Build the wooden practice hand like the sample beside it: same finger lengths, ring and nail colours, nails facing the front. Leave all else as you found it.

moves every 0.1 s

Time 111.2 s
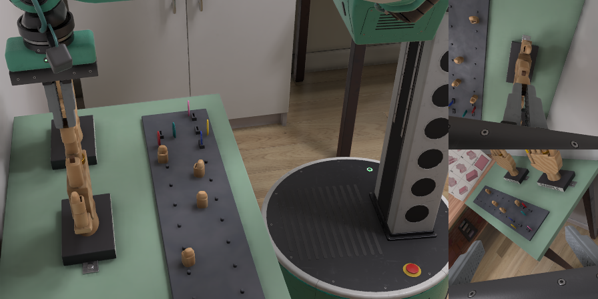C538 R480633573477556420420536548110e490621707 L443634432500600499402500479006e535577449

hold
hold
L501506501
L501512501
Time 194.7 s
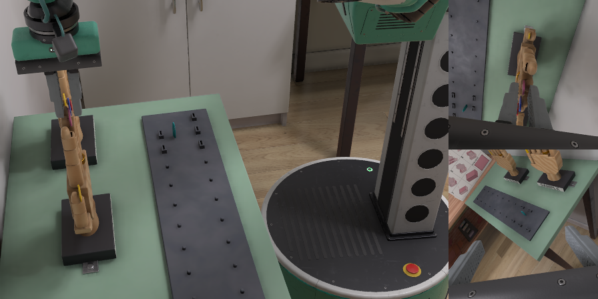C538 R480633572477556420420536548110e490621707 L443634439499600500402499479014e536579447

L508483505
L517486510
L527496519499499500500
L533506529500498500500
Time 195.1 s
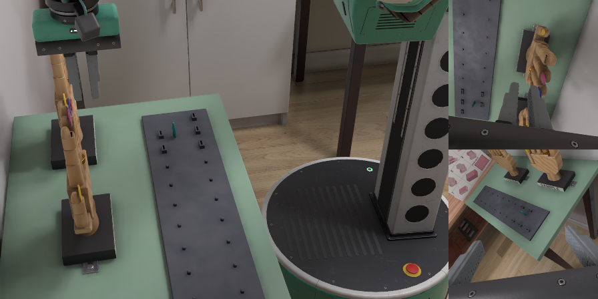C538 R481633573477556420420536548110e490621707 L450630445499600499402499479014e543576445

L533515536500497500500
L529522540500496500500
L525526542500495500500
L522528543501494499500
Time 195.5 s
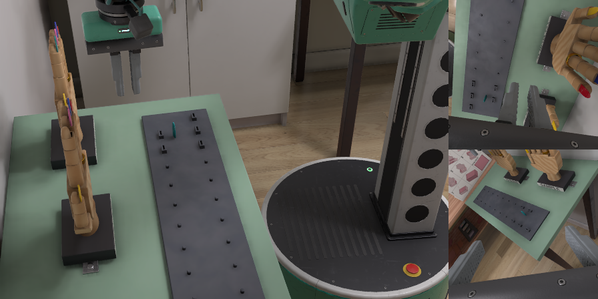C538 R480633573477556420420536548110e490621707 L462641462499600499404498472014e552577440

L519530544501493499500
L516531543501493500500
L514532542500494500500
L513533542500494499500e482501507
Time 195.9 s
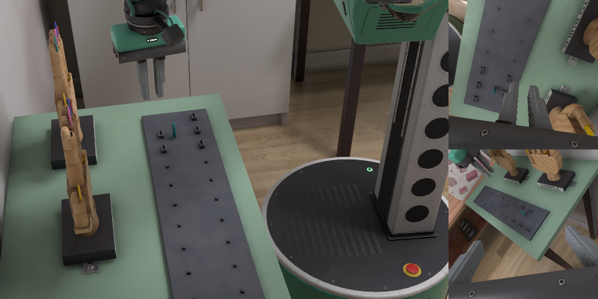C538 R481633573477556420420536548110e490621707 L468655480499600498407499463014e550576441

L511534542501494499500
L509535541501494500500
L509536540501495500500
L508537538501496500500
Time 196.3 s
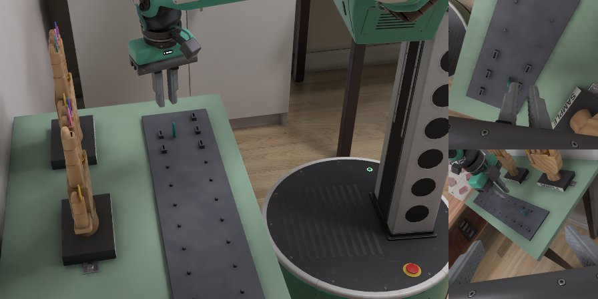C538 R480633573477556420420536549110e490621707 L471670498500600499411500455014e540576446

L506536532
L504531524500499500500
L502523514
L501514506
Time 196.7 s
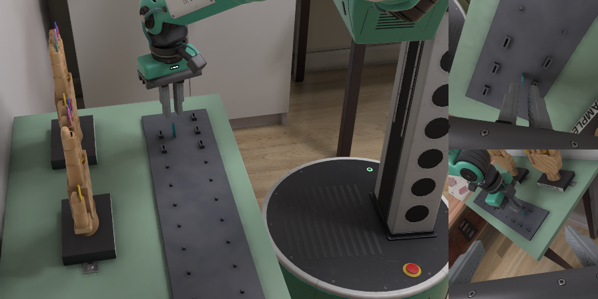C538 R480633573477556420420536548110e490621707 L472683507500600499411500454014e529578452

L501506502
L501501501
hold
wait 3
L501499499
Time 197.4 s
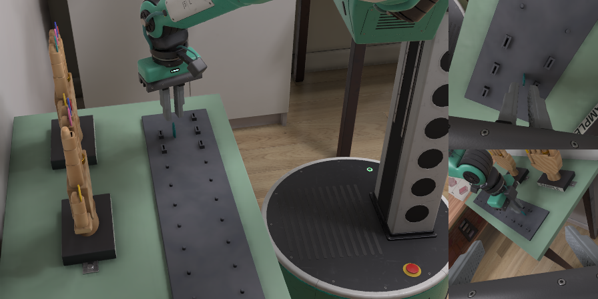C538 R480633573477556420420536548110e490621707 L472684507500600499411500454014e528579453

hold
hold
hold
L500502500
L501506500500499501500
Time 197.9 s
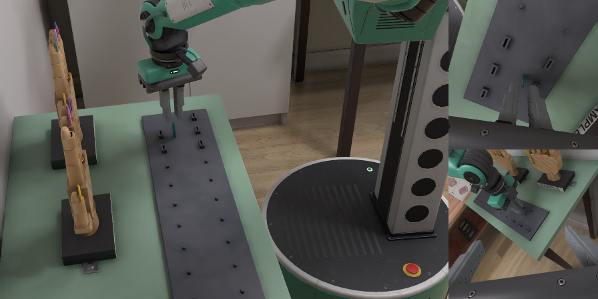C538 R480633573477556420420536548110e490621707 L472685506500600499411500454014e528579452

L501509500
L501509501
L501508501
L501507500
